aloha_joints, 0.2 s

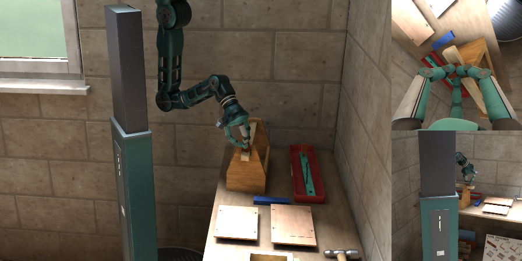R joints 59 -12 134 -15 -74 -143, 237 -273 215, 26 -14 -96, 6 99 -13, 6, tips 0 -13 151, 6 3 149, -12 7 152. Torso joints 827. Base. Camera -508 -1660 921, 34 86 -38, 93 -38 -1
[1.033, -0.218, 2.336, -0.255, -1.296, -2.502, 0.04, 0.000, -0.013, 0.151, 0.006, 0.003, 0.149, -0.012, 0.007, 0.152, 0.827, 0.000, 0.000, 0.000]

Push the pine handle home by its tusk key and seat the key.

[1.024, -0.217, 2.320, -0.263, -1.294, -2.494, 0.08, -0.001, 0.010, 0.138, -0.012, -0.006, 0.135, 0.016, -0.012, 0.129, 0.826, 0.000, 0.000, 0.000]
